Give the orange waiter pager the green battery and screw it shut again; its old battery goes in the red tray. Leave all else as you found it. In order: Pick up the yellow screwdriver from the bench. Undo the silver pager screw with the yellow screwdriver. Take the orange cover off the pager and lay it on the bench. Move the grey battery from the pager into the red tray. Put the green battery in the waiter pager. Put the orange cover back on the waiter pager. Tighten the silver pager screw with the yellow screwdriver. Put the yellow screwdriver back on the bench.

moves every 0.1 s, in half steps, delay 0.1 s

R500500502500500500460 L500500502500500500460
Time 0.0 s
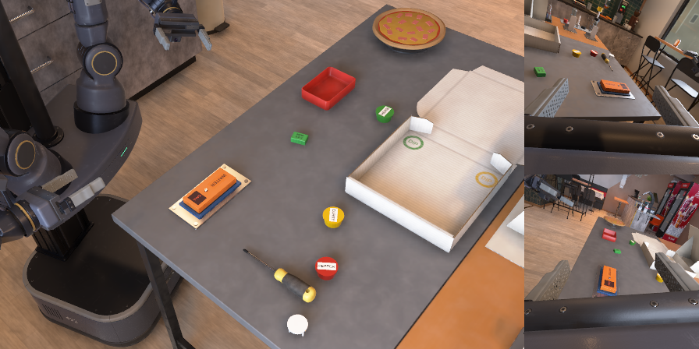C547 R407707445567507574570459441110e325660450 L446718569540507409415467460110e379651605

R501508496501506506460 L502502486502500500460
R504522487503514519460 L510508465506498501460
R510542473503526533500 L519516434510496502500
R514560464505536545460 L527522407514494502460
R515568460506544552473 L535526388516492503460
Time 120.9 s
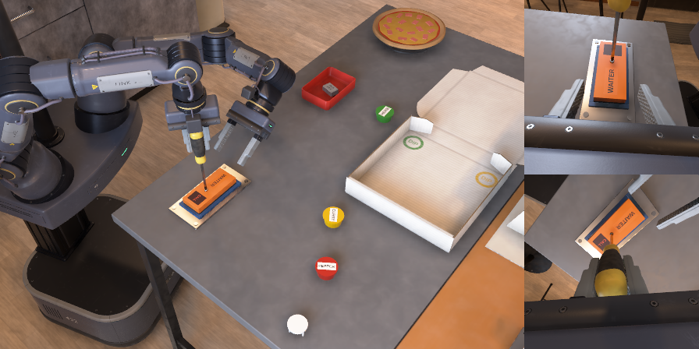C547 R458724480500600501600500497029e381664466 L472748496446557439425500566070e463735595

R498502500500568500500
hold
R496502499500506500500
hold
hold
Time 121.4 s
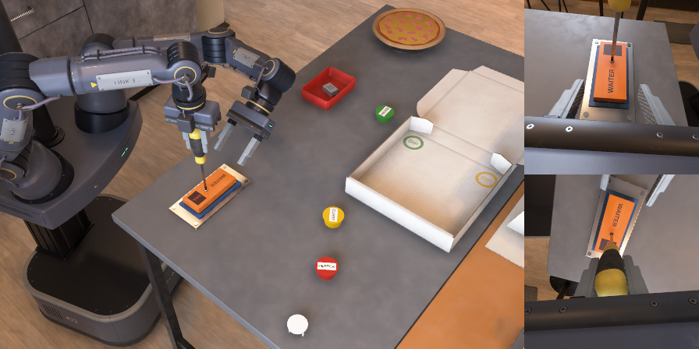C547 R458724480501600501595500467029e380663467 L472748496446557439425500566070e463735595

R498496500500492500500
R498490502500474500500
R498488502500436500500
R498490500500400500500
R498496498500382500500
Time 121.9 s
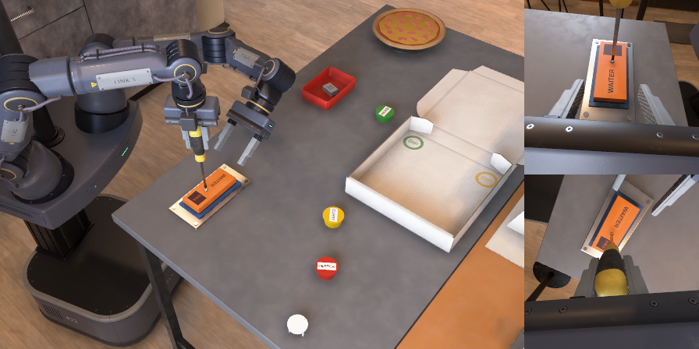C547 R458723480500600501600500508029e381664465 L472748496446557439425500566070e463735595

R496498499500376500500
R496498499500374500500
R498498502500374500500e510518475
R498498500500376500500
R498498500500378500500
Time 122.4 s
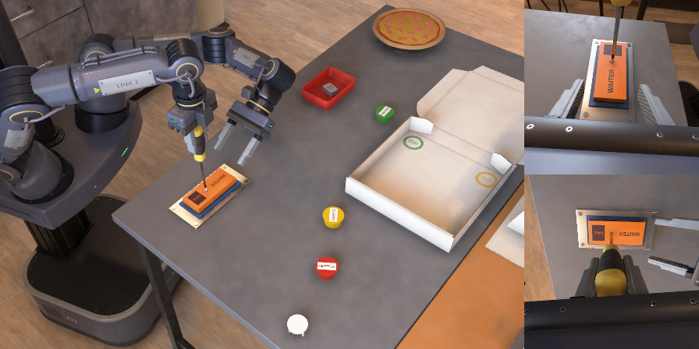C547 R458723480499600500538500593029e382667460 L472748496446557439425500566070e463735595

R498498500500376500500
R498500500500376500500
R498500500500374500500
R498498500500376500500e511518480
R498498500500374500500
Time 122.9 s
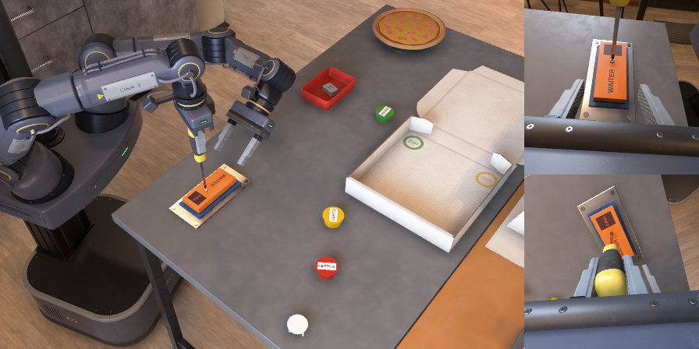C547 R458723480499600500435500576029e384670456 L472748496446557439425500566070e463735595

R498498500500376500500
R498498502500374500500
R496498501500374500500e509522481
R496500499500376500500
R498500500500376498500
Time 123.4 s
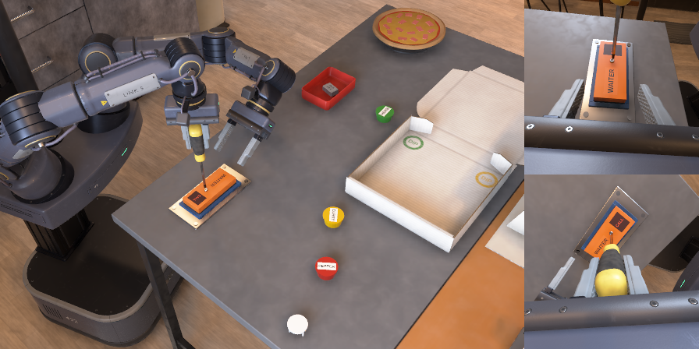C547 R458723480500600499403500477029e386675451 L472748496446557439425500566070e463735595

R498498500500374500500
R498498502500376500500
R498500500500392500500e513522484
R498502500500410500500
R498502500500448500500
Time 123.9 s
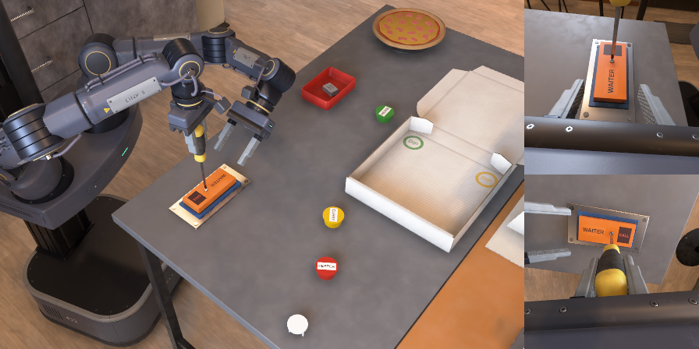C547 R458723480501600499467499406029e388679447 L472748496446557439425500566070e463735595

hold
R498498502500496498500
hold
R498498500500500500500
hold
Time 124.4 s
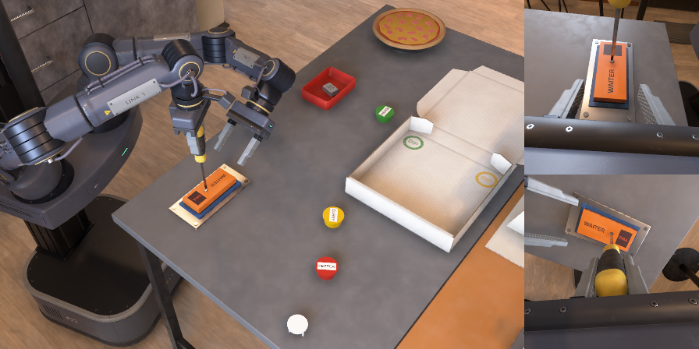C547 R458723480501600500476500403029e388680447 L472748496446557439425500566070e463735595

hold
R498498502
hold
R498506502
R498512502500508500500
R498510500500548500500
R496506499500592500500
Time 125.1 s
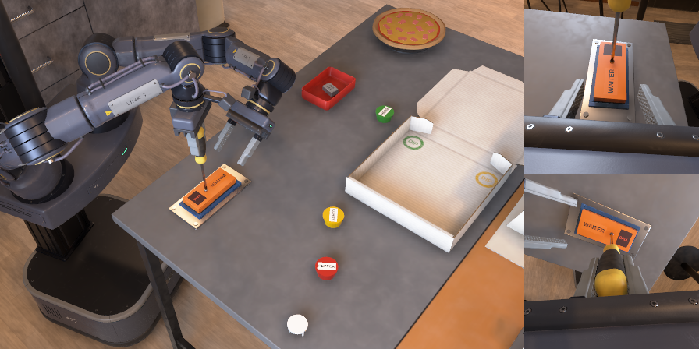C547 R458724480501600499463500407029e388679447 L472748496446557439425500566070e463735595

R498506500500618500500e494486511
R498506502500624500500
R498506500500622500500
R498506500500626500500
R498506500500626500500e495488515
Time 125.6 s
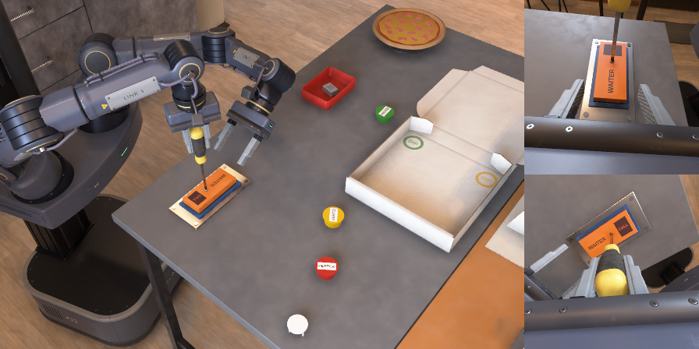C547 R458724480500600499401500486029e386674451 L472748496446557439425500566070e463735595

R498506502500626500500
R496506499500626500500
R496506499502626500500
R498506500502626500500
R498506502500626500500e500492514
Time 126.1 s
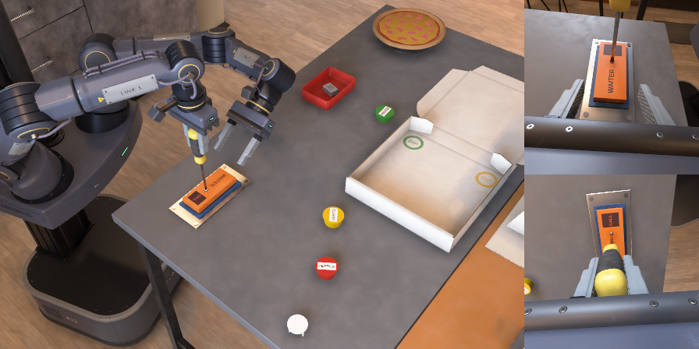C547 R458724480500600500441500581029e384670456 L472748496446557439425500566070e463735595

R498506502500626500500
R498506502500626500500
R498506500502626500500
R498506500502624500500
R498506500502622500500
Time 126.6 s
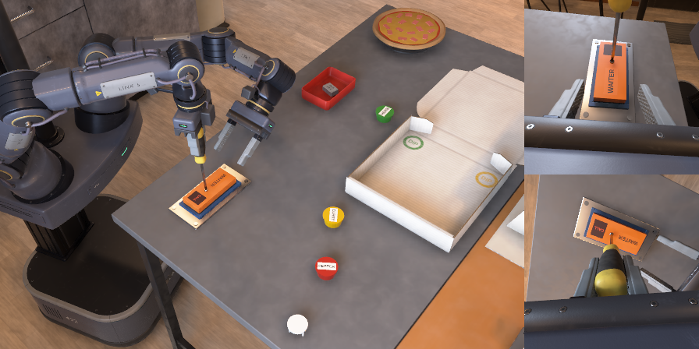C547 R458724480499600500546500589029e382667461 L472748496446557439425500566070e463735595

R498506502500622500500
R498506502500624500500e497492516
R498506502500628500500
R498506500500626500500
R498506502500624500500
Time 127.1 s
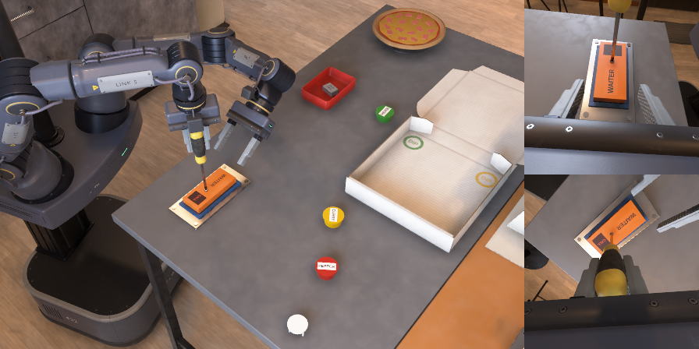C547 R458724480500600500600500500029e381664466 L472748496446557439425500566070e463735595

R498506500500624500500
R496506499500622500500
R496506499500610498500
R498506502500588500500e500496510
R498506500500554500500
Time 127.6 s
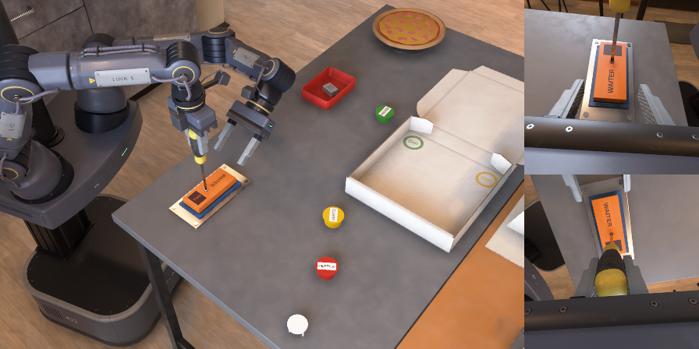C547 R458724480501600500557499418029e379661471 L472748496446557439425500566070e463735595

R498506500500522500500
hold
hold
R498498500500492500500
R498490502500476500500
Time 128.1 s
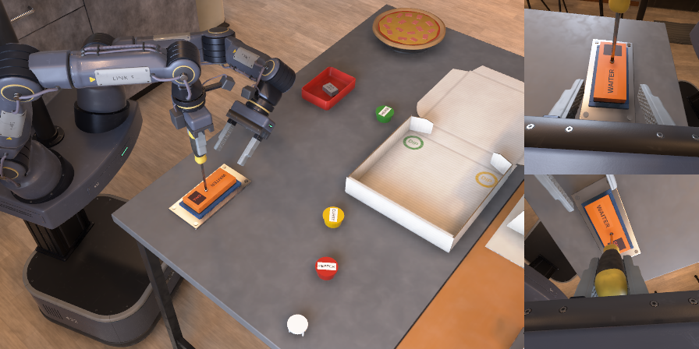C547 R458724480501600500550499414029e380661471 L472748496446557439425500566070e463735595

R498488502502436500500
R496490501502400500500
R496496499500380500500
R498498500500376500500
R498498500500376500500
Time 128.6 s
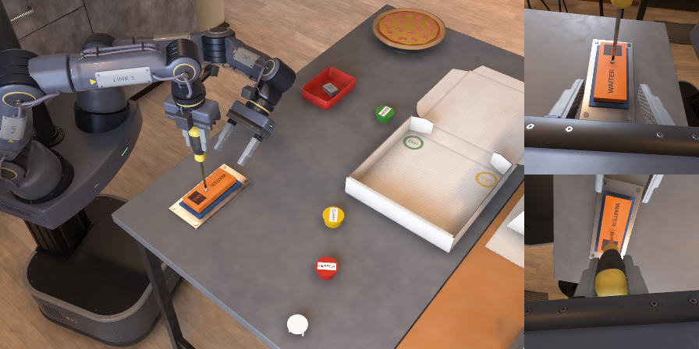C547 R458723480500600501598500479029e380663467 L472748496446557439425500566070e463735595

R498498500500376500500e510516475
R496498499500376500500
R498498500500374500500
R498498500500376500500
R498498502500376500500
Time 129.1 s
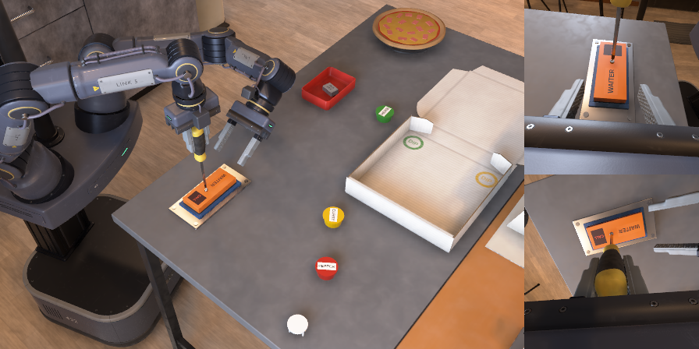C547 R458723480500600501563500578029e382666462 L472748496446557439425500566070e463735595

R496500499500376500500
R498500500500374500500e512520478
R498500500500376500500
R498498500500374500500
R498496500500376500500
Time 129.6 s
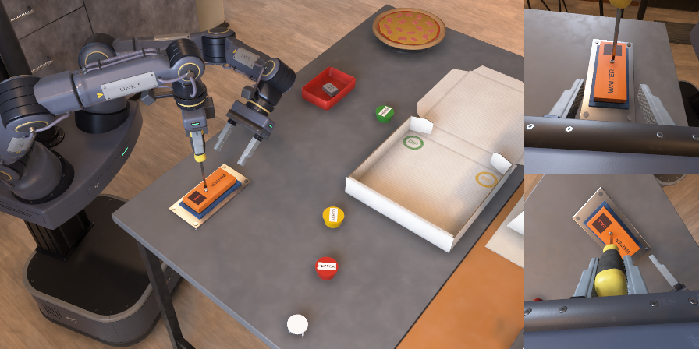C547 R458723480499600500460500591029e384669457 L472748496446557439425500566070e463735595

R498498500500374500500
R498500500500374500500e511520480
R498500500500376500500
R498498500500374500500
R498498502500378500500
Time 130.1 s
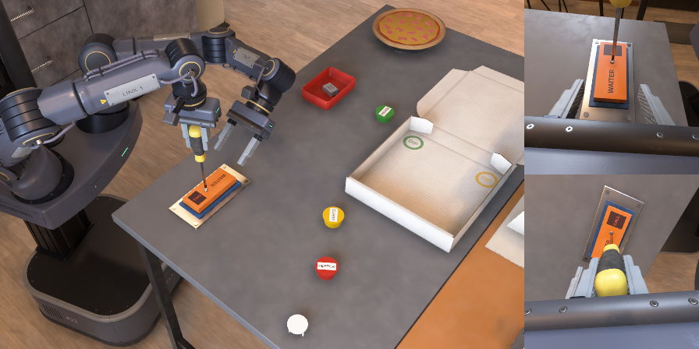C547 R458723480499600499400499505029e386674453 L472748496446557439425500566070e463735595

R498500500500392498500
R498502502500410498500e509518483
R496502499500448500500
hold
hold
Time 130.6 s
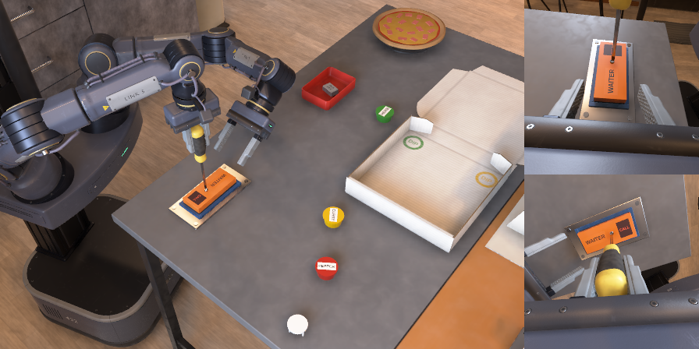C547 R458723480500600499417500444029e387676449 L472748496446557439425500566070e463735595

R498496502500500500500
hold
hold
R500498500
R500500500
R500506500
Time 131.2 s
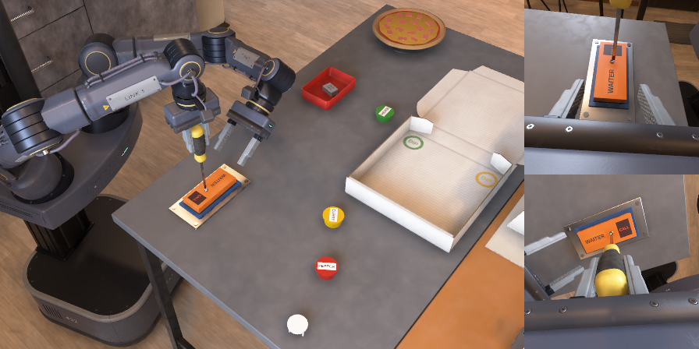C547 R458723480500600499417500444029e387677450 L472748496446557439425500566070e463735595

R498512500500508500500
R498510500500548500500
R498506500500594498500
R498506500500620498500
R498506500500628500500
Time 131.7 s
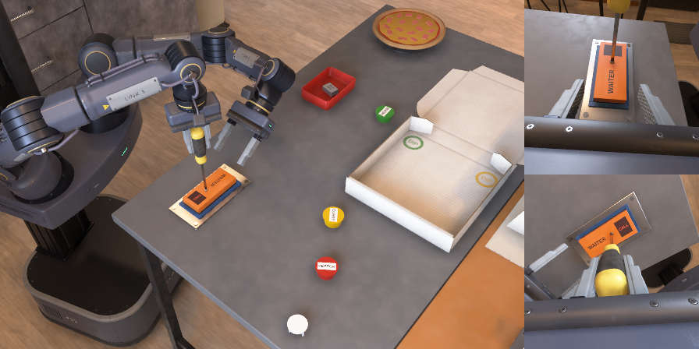C547 R458724480500600499401500483029e386674452 L472748496446557439425500566070e463735595

R500506500500628500500e497490516
R500506500500628500500
R498506500500626500500
R498506502500628498500
R498506502500626498500
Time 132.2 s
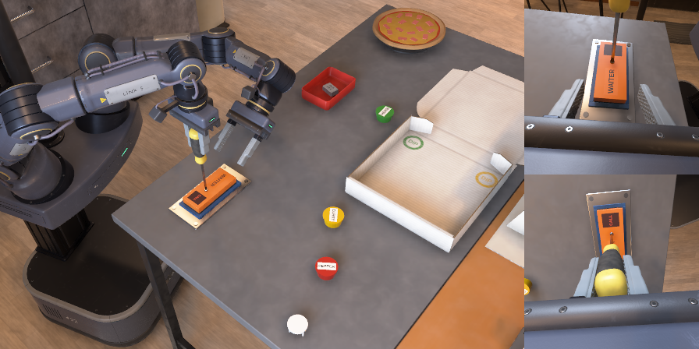C547 R458724480499600500442500581029e384670457 L472748496446557439425500566070e463735595

R500506502500626500500e498490514
R500506500500628500500
R500506500500628498500
R498506500500626498500
R498506502500628498500
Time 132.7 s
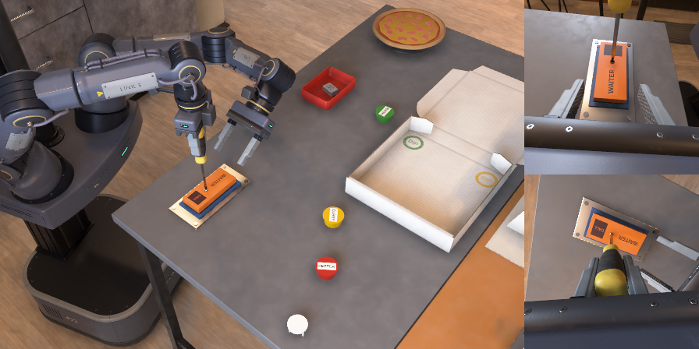C547 R458724480499600500546500589029e382666461 L472748496446557439425500566070e463735595

R500506502500628498500
R500506502500628498500e497492516
R500506500500628498500
R500506500500624498500
R500506500500594498500
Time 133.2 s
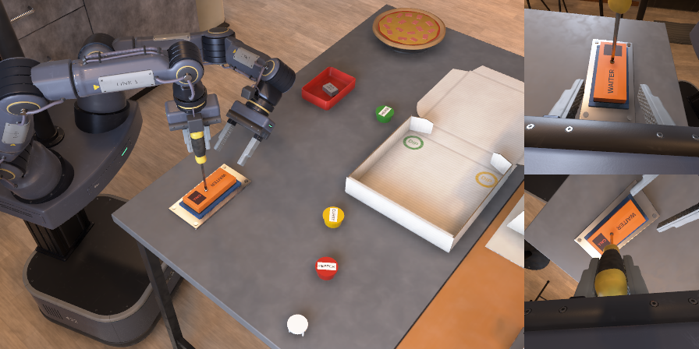C547 R458724480500600500600500500029e381663466 L472748496446557439425500566070e463735595

R498498502500460500500
hold
hold
hold
hold
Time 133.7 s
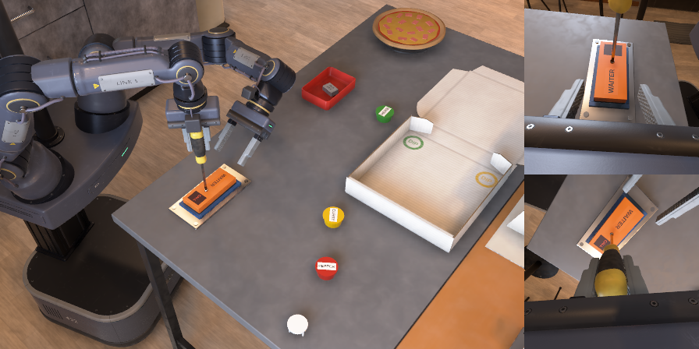C547 R458724480500600500600500507029e381664466 L472748496446557439425500566070e463735595

R496494499500506498500 L500490502495500503461
R496488499502510498500 L503478507491500507500
R496474499502508498500 L507462509486500512500
R496462497505498495500 L508452511481500517500
R492462497513482484500 L508442513478500521500
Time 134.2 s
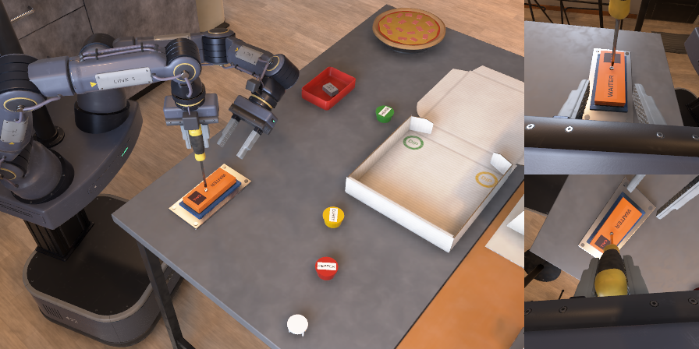C547 R458720480502600502600498504029e379663466 L474742497441547434425500566041e463737596

R491470494523468473500 L510436516476500522500
R489480492528460466500 L510436516476500520500
R491488490529458460500 L510448514479500517500
R491496492529460456500 L507462509484500514500
R493502495528462454500 L501474504490500511500e500520488
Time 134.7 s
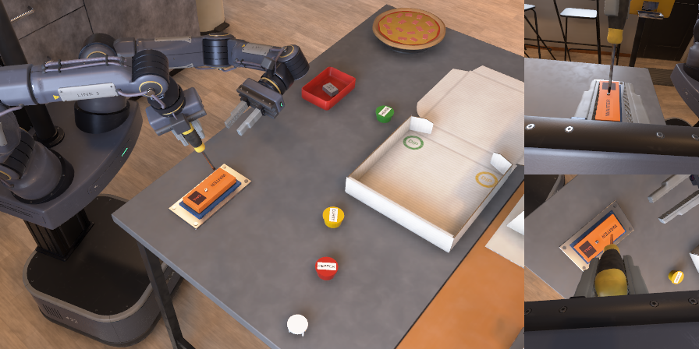C547 R456716479526592529588465531029e362660455 L476728501436524427425500566031e462740596

R494508497526464452500 L487488490495500505500e499528484
R498512500523466449500 L474502475
R500516502521468447500e462520457 L465508464
R501520506519472446500 L464510462
R503520505516478454500 L466510462
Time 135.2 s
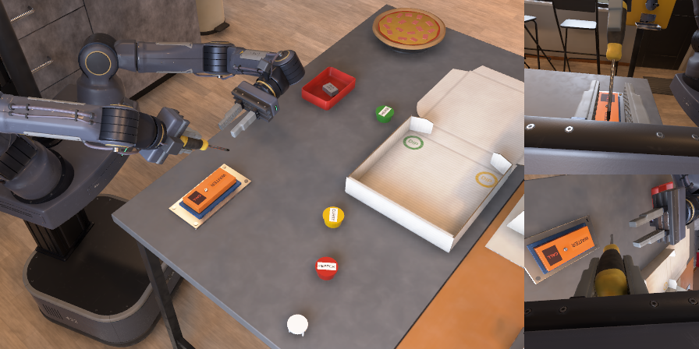C547 R456720479550565557551424541029e350663445 L471728494435521427425500566031e462746593

R505516505512484465500 L469508469
R502508502506490479500 L474506475
L481504483500500500470
R498498502 L489502490
hold
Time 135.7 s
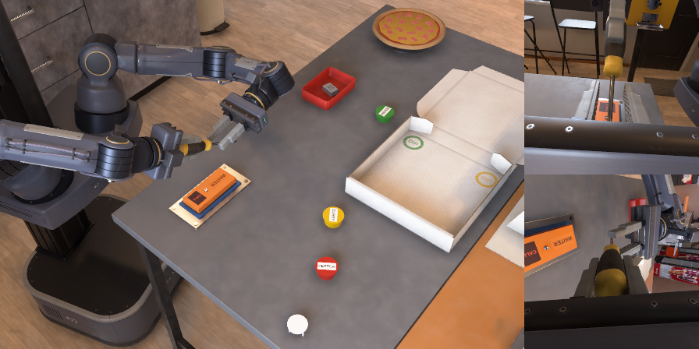C547 R457722479556553564534415540029e350667440 L465730488435521427425500566024e462747591

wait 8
L500498502
hold
hold
R496498501500500500525
hold
